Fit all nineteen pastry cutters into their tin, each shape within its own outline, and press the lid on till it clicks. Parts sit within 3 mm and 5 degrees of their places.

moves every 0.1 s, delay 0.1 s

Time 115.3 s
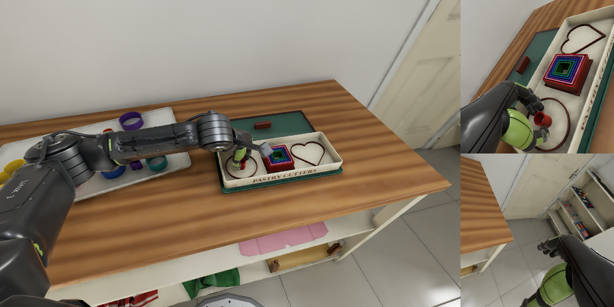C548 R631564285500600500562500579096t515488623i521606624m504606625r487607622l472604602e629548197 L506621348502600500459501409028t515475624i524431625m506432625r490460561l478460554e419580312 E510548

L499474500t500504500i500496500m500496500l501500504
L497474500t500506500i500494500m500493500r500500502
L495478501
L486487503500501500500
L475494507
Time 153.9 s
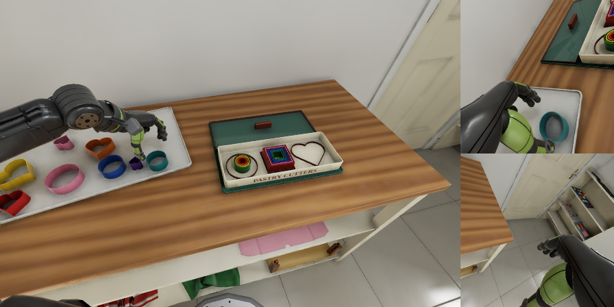C548 R631564285500600500562500579096t515488623i521606624m504606625r487607622l472604602e629548197 L443610351501600500459501409069t515495624i523411626m506411625r490460566l478461559e376563277 E510548

L500508500
L500505500
hold
hold
hold
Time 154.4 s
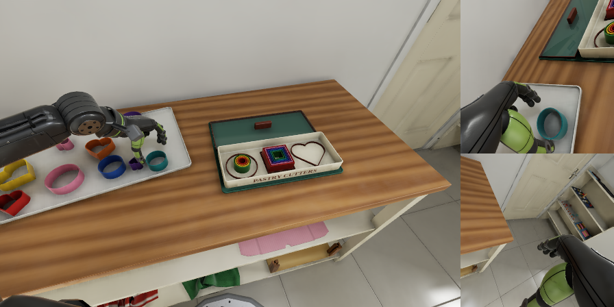C548 R631564285500600500562500579096t515488623i521606624m504606625r487607622l472604602e629548197 L442613351500600500459500409069t515495624i523411626m506411625r490460566l478461559e376564277 E510548

hold
hold
L500500501
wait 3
L500502500
L500506500
L500511500
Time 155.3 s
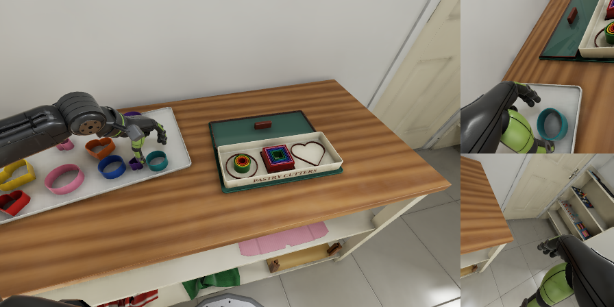C548 R631564285500600500562500579096t515488623i521606624m504606625r487607622l472604602e629548197 L443613351500600500459500409069t515495624i523411626m506411625r490460566l478461559e376564277 E510548

L500514500e500501500
L499515500e500501500
L499514501e501502501
L500510500
L500505500
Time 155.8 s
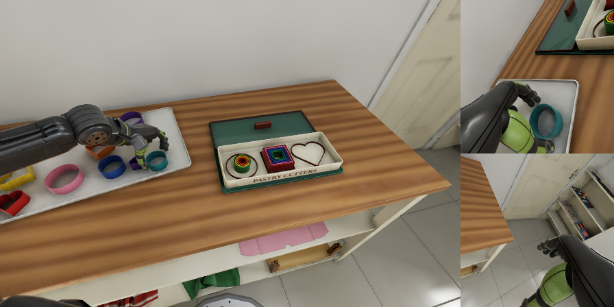C548 R631564285500600500562500579096t515488623i521606624m504606625r487607622l472604602e629548197 L442621352500600500459500409069t515495624i523411626m506411625r490460566l478461559e376565277 E510548

hold
hold
L500500500t500494500i500504500m500506500
Lt500490500i500510500m500511500
Lt500495500i500510500m500505500
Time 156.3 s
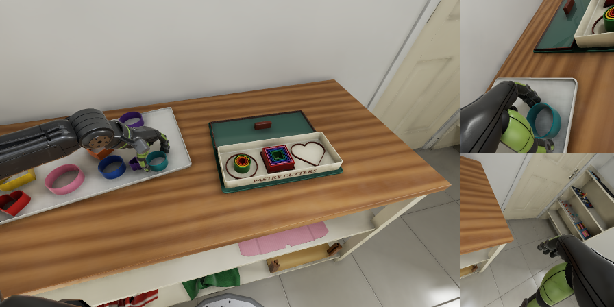C548 R631564285500600500562500579096t515488623i521606624m504606625r487607622l472604602e629548197 L442623352500600500459500409063t515492624i523414626m506415625r490460566l478461559e376565277 E510548

Lt500496500i500504500m500505500
Lt500498500i500499500m500501500
Lt500492499i500501499m500503499r500500498l500500499
Lt501487499i500504499m500505499r500500497l501500497
Lt501487499i500506500m500507499r500500497
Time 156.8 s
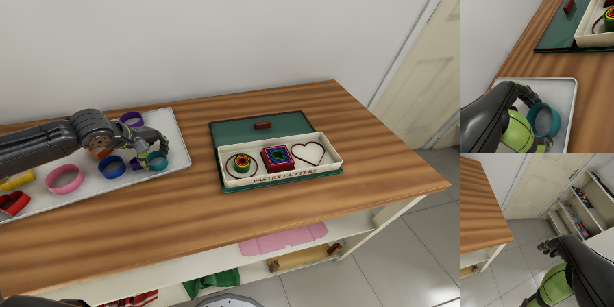C548 R631564285500600500562500579096t515488623i521606624m504606625r487607622l472604602e629548197 L442623352500600500459500409055t515488624i524418625m506418625r490460565l478461559e376565278 E510548

L500498500t501487499i499508500m500509499r500500497l501499497
L500493500t500487499r500500497
L499485500r500500497l500500498
L499474500i500506499m500507498r500500497l500500498
L500466500
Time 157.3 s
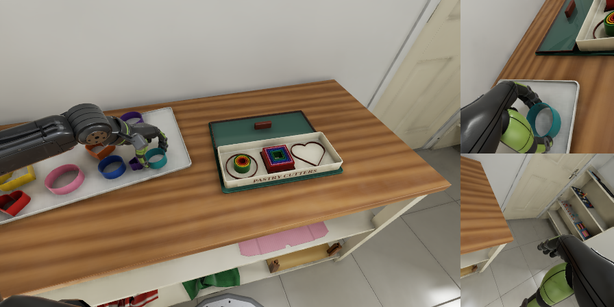C548 R631564285500600500562500579096t515488623i521606624m504606625r487607622l472604602e629548197 L442618351500600500459500409054t515488624i523419626m506420626r490460560l479460555e376565277 E510548

L502468500t501486498r500499497l500499498
L506475499
L517486499
L528495499t501486499r499499499l500499499
L540499498
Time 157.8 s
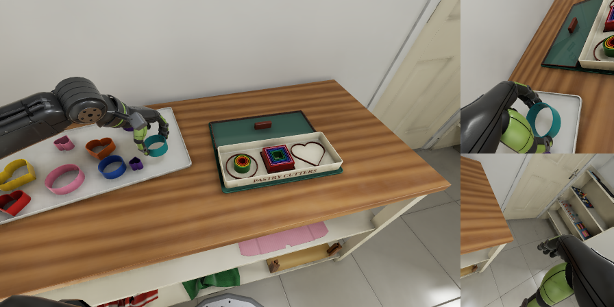C548 R631564285500600500562500579096t515488623i521606624m504606625r487607622l472604602e629548197 L448606351500600500459500409054t515488624i524419625m507419625r490459557l479459552e377563280 E510548

L548499498e524508533
L551500497r500498499l500500499
L551499497
L551499497
L551499497500500499500
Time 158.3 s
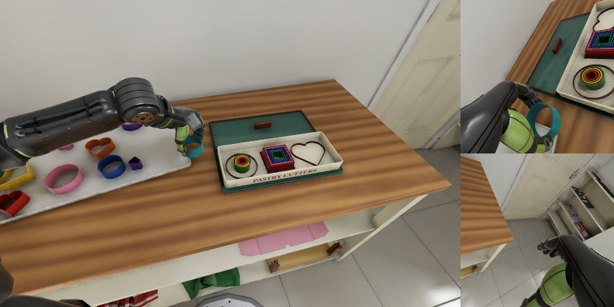C548 R631563285500600500562500579096t515488623i521606624m504606625r487607622l472604602e629548197 L475605350500600500459500409054t515488624i524419625m507420625r490457556l478458551e391567297 E510548

L551500497e541505528
L550500496e545502526
L544499497
L536500497
L524503498
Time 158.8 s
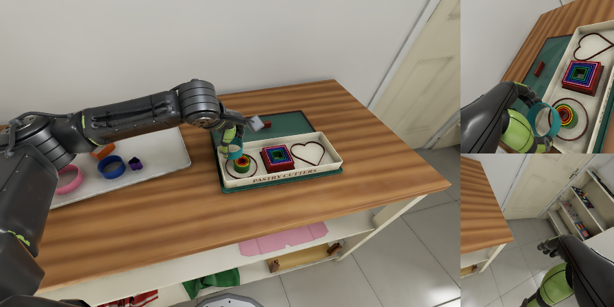C548 R631564285500600500562500579096t515488623i521606624m504606625r487607622l472604602e629548197 L501605349500600500459500409054t515488624i524419625m507420625r490457556l478458551e414570312 E510548

L513506499
L504509499
L500511499
L499509499
L499505499
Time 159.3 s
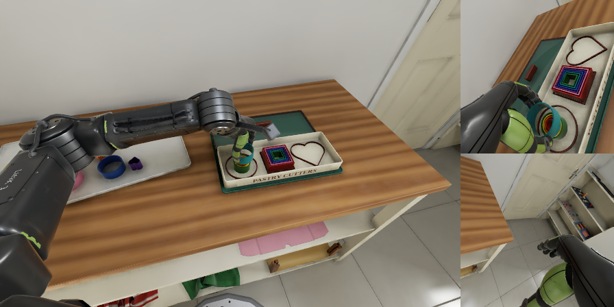C548 R631564285500600500562500579096t515488623i521606624m504606625r487607622l472604602e629548197 L507610348500600500459500409054t515488624i524419625m507420625r490457556l478458551e421573314 E510548

L499502500
hold
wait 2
L498499499
hold
L498501499500500501500
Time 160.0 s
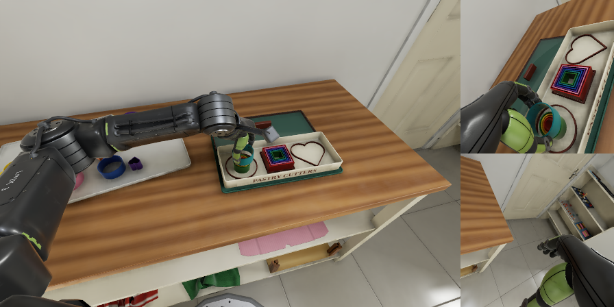C548 R631564285500600500562500579096t515488623i521606624m504606625r487607622l472604602e629548197 L507611349500600500459500409054t515488624i524419625m507420625r490457556l478458551e420574314 E510548

L498504499
L498505499500500501500
L498504499
L499504500
L499504500
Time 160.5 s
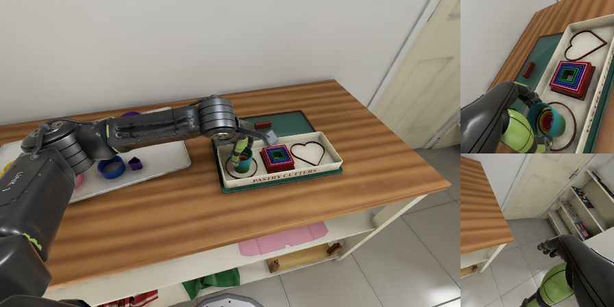C548 R631564285500600500562500579096t515488623i521606624m504606625r487607622l472604602e629548197 L506613348499600500459499409054t515488624i524419625m507420625r490457556l478458551e420575314 E510548

L499504499
L499504499
L499504500
L499504500
L499504499
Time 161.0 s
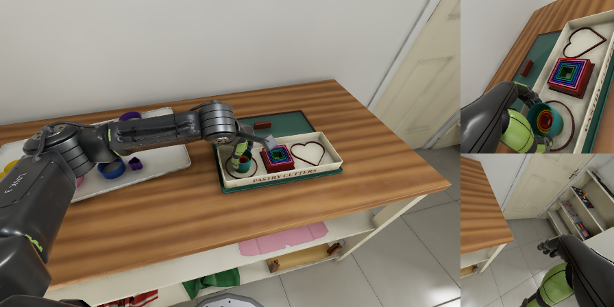C548 R631564285500600500562500579096t515488623i521606624m504606625r487607622l472604602e629548197 L506616348499600500459499409054t515488624i524419625m507420625r490457556l478458551e420576313 E510548

L499504499
L499504500
L499505500
L499505499
L499504499e500499500
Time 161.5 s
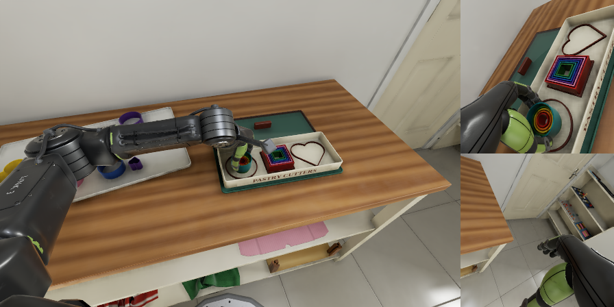C548 R631564285500600500562500579096t515488623i521606624m504606625r487607622l472604602e629548197 L506619349499600500459499409054t515488624i524419625m507420625r490457556l478458551e420578313 E510548

L499504499
L499503500
hold
L499500499
hold
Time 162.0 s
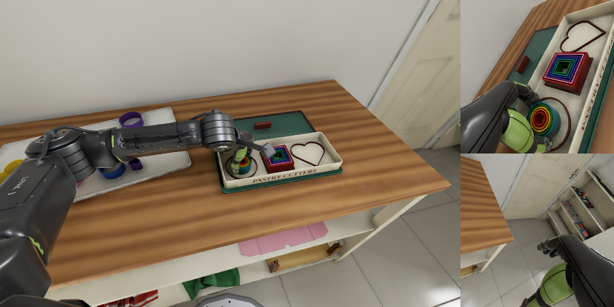C548 R631564285500600500562500579096t515488623i521606624m504606625r487607622l472604602e629548197 L506622348499600500459499409054t515488624i524419625m507420625r490457556l478458551e420578313 E510548

hold
L499499500
hold
Lt501493500i499503500m500504500
Lt501500500i500501500m500501500
Lt500502500i500498500m500498500
Lt500504500i500496500m500496500
Lt499505500i500493500m500493500r500501502l500501501
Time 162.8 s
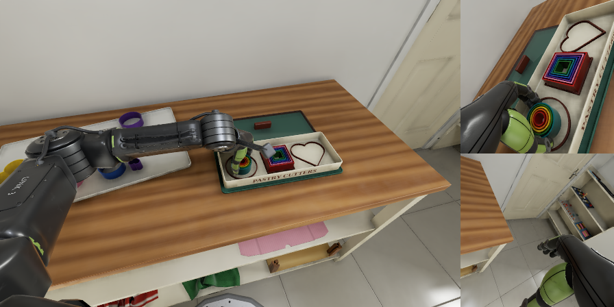C548 R631564285500600500562500579096t515488623i521606624m504606625r487607622l472604602e629548197 L506622349499600500459499409057t516490624i524419625m507419625r490457556l478458551e420578313 E510548

Lt499504500i500495500r500504504l501503503
Lt499502500m500497500r500501505l500501504
Lr500501503l501501503
L499497499t500499500r500499504l500499504
L499492499500500499500t500499500l501501504
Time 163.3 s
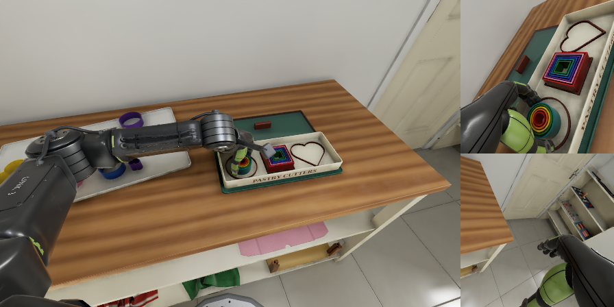C548 R631564285500600500562500579096t515488623i521606624m504606625r487607622l472604602e629548197 L506622349499600500459500409068t515495624i524412625m507412625r490459561l478460555e420578313 E510548

L499483500500500498500r500499503l501501504
L499475500r500500502
L498473500t500505500i500494500m500494500l500500501
L496477500r500501501
L490484500i500496500r500501501
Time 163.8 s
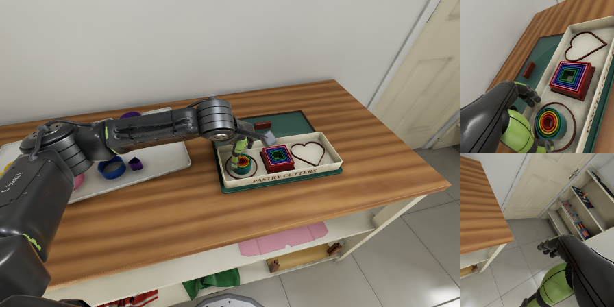C548 R631564285500600500562500579096t515488623i521606624m504606625r487607622l472604602e629548197 L506613348500600500459500409070t515495625i524411625m507411625r490459565l479461559e420575314 E510548

L479492499t500502500
L465497498e469494488
L453499498
L445499498
L442499498
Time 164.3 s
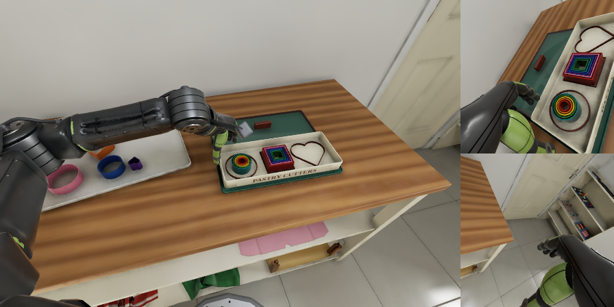C548 R631564285500600500562500579096t515488623i521606624m504606625r487607622l472604602e629548197 L492608348500600500459500409078t515500625i524407625m507406625r490460566l478461559e406571308 E510548

L441500498
L441500498
L441500498
L441500499
L441499499
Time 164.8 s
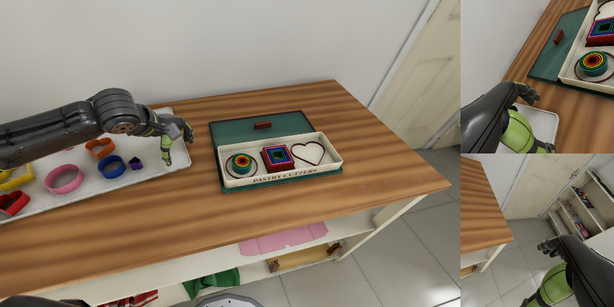C548 R631564285500600500562500579096t515488623i521606624m504606625r487607622l472604602e629548197 L460608347501600500459500409078t515500625i524407625m507406625r490460566l478461559e382566287 E510548

L441499499500500501500
L442499499
L442500499
L445500499
L452500499
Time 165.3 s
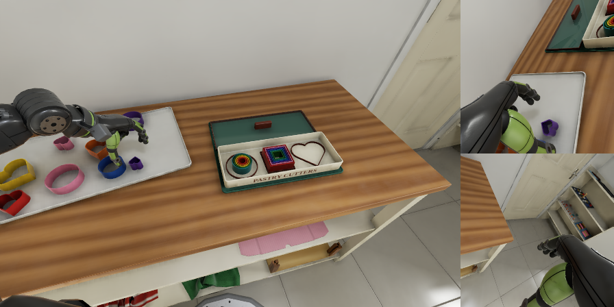C548 R631563285500600500562500579096t515488623i521606624m504606625r487607622l472604602e629548197 L427608346500600500459500409078t515500625i524407625m507406625r490460566l478461559e370557264 E510548

L465501500
L478504500
L489507500
L496509500
L500509500
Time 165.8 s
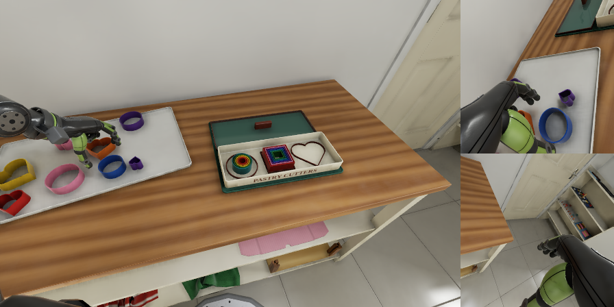C548 R631563285500600500562500579096t515488623i521606624m504606625r487607622l472604602e629548197 L410610345500600500459500409078t515500625i524407625m507406625r490460566l478461559e368552255 E510548

L501506501
L501504500
hold
hold
L500499501
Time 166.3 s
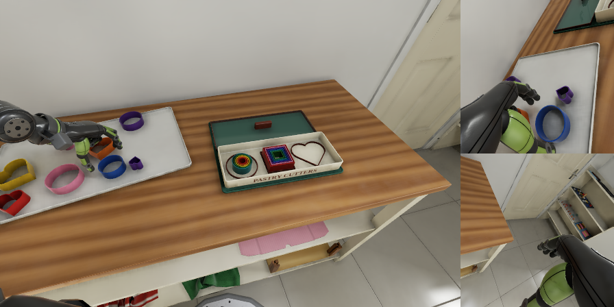C548 R631563285500600500562500579096t515488623i521606624m504606625r487607622l472604602e629548197 L410613345500600500459500409078t515500625i524407625m507406625r490460566l478461559e368553256 E510548

hold
L500500501
L501503500
L501508500
L501513501
L500516501
L500516500
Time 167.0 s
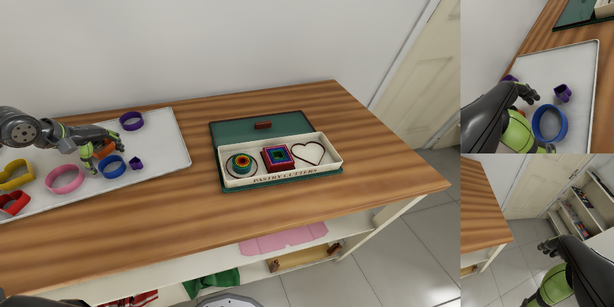C548 R631563285500600500562500579096t515488623i521606624m504606625r487607622l472604602e629548198 L411617346500600500459500409078t515500625i524407625m507406625r490460566l478461559e369553257 E510548

L500512500
L500507500
L500504500t500489500i500511500m500511500
L500501500t500496500i500502500m500502500
Lt500498500i500503500m500503500
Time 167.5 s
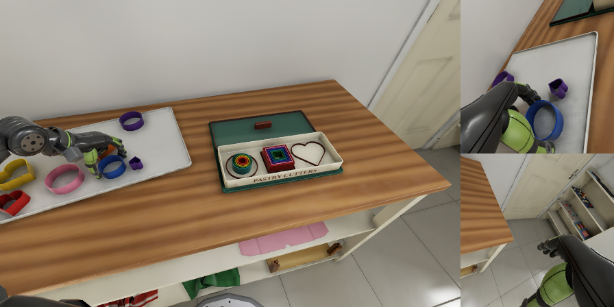C548 R631563285500600500562500579096t515488623i521606624m504606625r487607622l472604602e629548197 L411622345500600500459500409067t515494625i524413626m507412625r490460566l478461559e369554258 E510548

Lt501500500i500501500m500501500
Lt500494500i499505500m500505500r500500499l501500499
Lt500489500i499506500m500507499r500500497l501500497
Lt500487500i499506500m500506499
Lt501487499i500507500m500507499r500500497l501500497
L500496500r500500497l501499497
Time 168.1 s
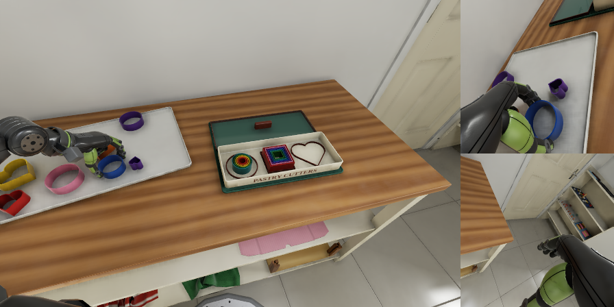C548 R631563285500600500562500579096t515488623i521606624m504606625r487607622l472604602e629548197 L411622345500600500459500409063t515492625i523414626m507414625r490460563l479461557e369554258 E510548

L500490500
L500480501r500500497l500500498
L500469501l500500498
L502466500r500499497
L505471500
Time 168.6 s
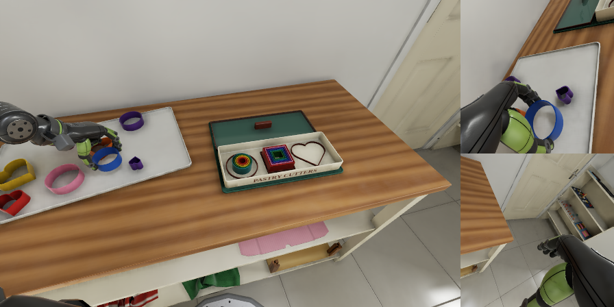C548 R631563285500600500562500579096t515488623i521606624m504606625r487607622l472604602e629548197 L411612346500600501459501409063t515492624i524414626m507414625r490460559l479461553e369553256 E510548

L515481501l500499499
L528491502
L543497502r499499499l500499499
L556499502e509515534
L564500502e514515541
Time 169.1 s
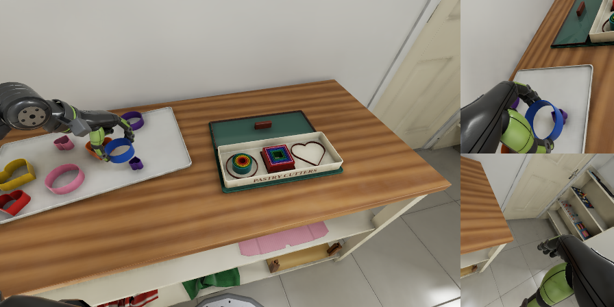C548 R631563285500600500562500579096t515488623i521606624m504606625r487607622l472604602e629548198 L426605346500600500459500409063t515492624i524414626m507414625r490458557l479459552e370555261 E510548

L566500502r500499499l500499499
L566500501
L566500501
L565499501e539514550
L565499501e545512548
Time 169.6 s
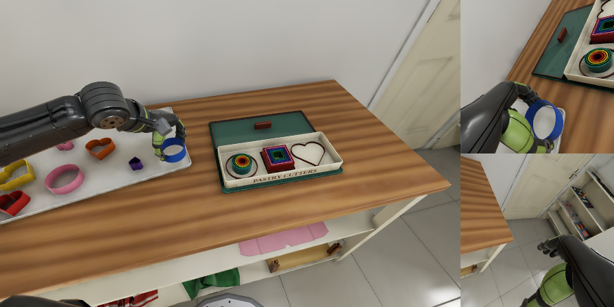C548 R631564285500600500562500579096t515488623i521606624m504606625r487607622l472604602e629548197 L462605347500600500459500409063t515492624i524414626m507414625r490457556l478458551e382565287 E510548

L565499502500500499500e549510544
L565500501
L560499501
L553499501
L539501500
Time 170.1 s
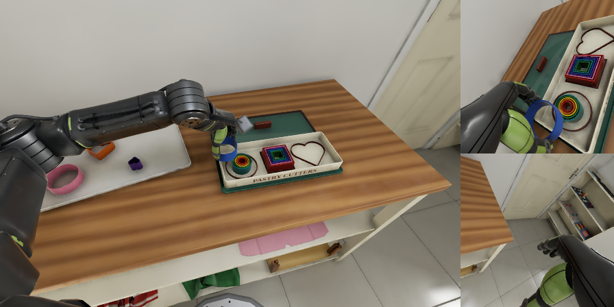C548 R631564285500600500562500579096t515488623i521606624m504606625r487607622l472604602e629548197 L497605348500600500459500409063t515492624i524414626m507414625r490457556l478458551e409570310 E510548

L523504499
L510508499
L503511499
L499510499
L499507499
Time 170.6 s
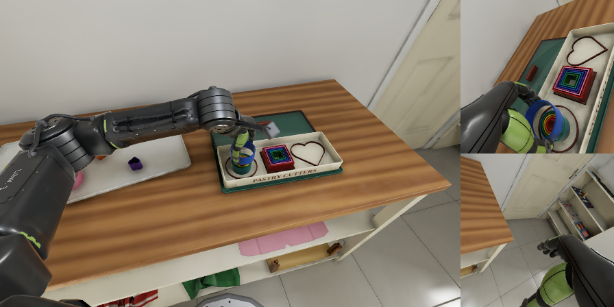C548 R631564285500600500562500579096t515488623i521606624m504606625r487607622l472604602e629548197 L507609349500600500459500409063t515492624i524414626m507414625r490457556l478458551e421573315 E510548

L499504500
hold
hold
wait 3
L498499499
hold
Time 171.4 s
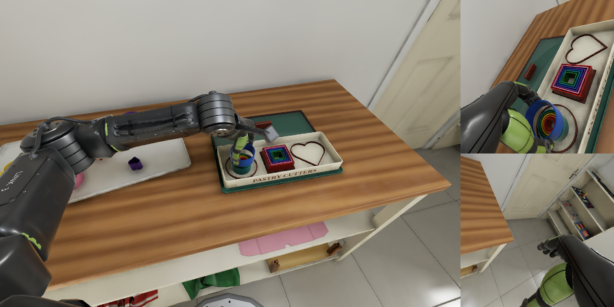C548 R631564285500600500562500579096t515488623i521606624m504606625r487607622l472604602e629548197 L507611349500600500459500409063t515492624i524414626m507414625r490457556l478458551e420574314 E510548

hold
hold
L499500499e500496501
L498502499500500499500
L498503499
L499504499
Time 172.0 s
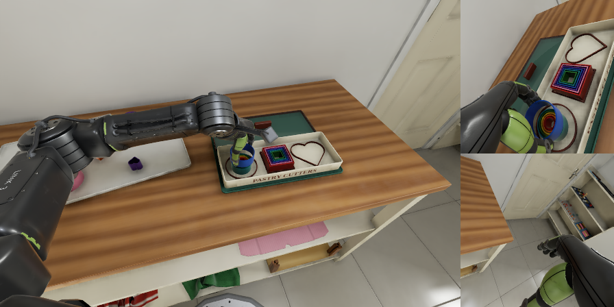C548 R631564285500600500562500579096t515488623i521606624m504606625r487607622l472604602e629548197 L506612348501600500459500409063t515492624i524414626m507414625r490457556l478458551e419574314 E510548

L499504499
L499504499
L499504500
L499505500
L499504499
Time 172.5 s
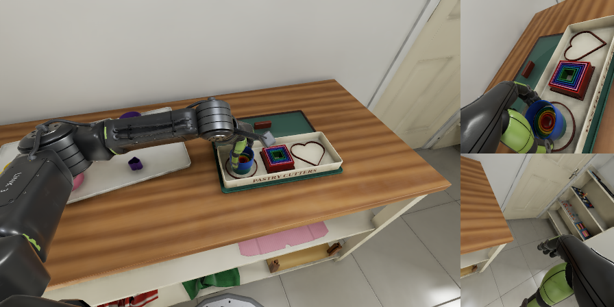C548 R631564285500600500562500579096t515488623i521606624m504606625r487607622l472604602e629548197 L506615348501600500459500409063t515492624i524414626m507414625r490457556l478458551e419576313 E510548

L499504499
L499504499
L499505500
L499505500
L499504499
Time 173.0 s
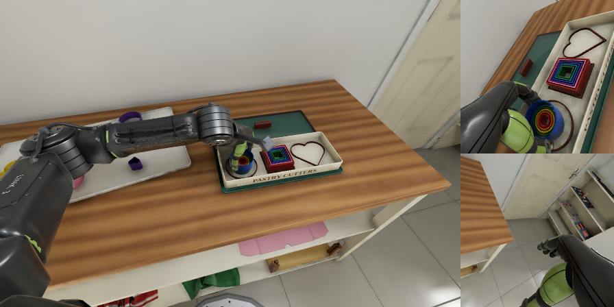C548 R631564285500600500562500579096t515488623i521606624m504606625r487607622l472604602e629548197 L506617348501600500459500409063t515492624i524414626m507414625r490457556l478458551e419577313 E510548

L499504499
L499504500
L499504500
L500504499
L500503499
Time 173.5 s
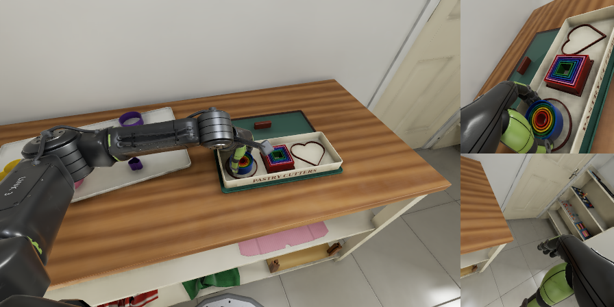C548 R631564285500600500562500579096t515488623i521606624m504606625r487607622l472604602e629548197 L506620349501600500459500409063t515492624i524414626m507414625r490457556l478458551e419578312 E510548

hold
hold
hold
Lt501494500i500503500m500503500
Lt500499500i500501500m500501500
Lt500502500i500498500m500498500
